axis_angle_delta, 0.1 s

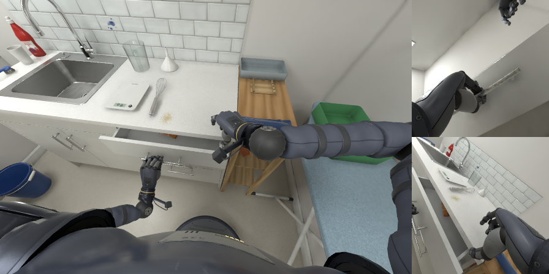R 437 13 1013, 28 20 -94, 77 53 35, 41, tips 15 8 124, 15 85 125, 6 43 74, -10 41 66, -22 39 60. L 403 270 803, 98 -1 -21, -21 0 -98, 0, tips 16 -43 123, 21 -50 124, 7 -45 122, -11 -47 119, -28 -54 109. Base. Head 9 54. Camera 122 12 1420, 58 9 -81, 15 -99 0

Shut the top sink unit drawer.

right position: 0.0 0.0 0.0; gripper: 4.1; thumb: 0.0 0.0 0.0; index: 0.0 0.0 0.0; middle: 0.0 0.0 0.0; ring: 0.0 0.0 -0.1; little: 0.0 0.0 -0.1
left position: 2.4 0.0 0.4; rotation: -0.50 0.00 0.86 0.3; thumb: 0.4 -3.6 -2.2; index: -0.1 1.9 -1.0; middle: -0.2 0.6 -0.4; ring: 0.0 0.0 0.1; little: 0.0 0.2 -0.1
base: 0.0 0.0 0.0
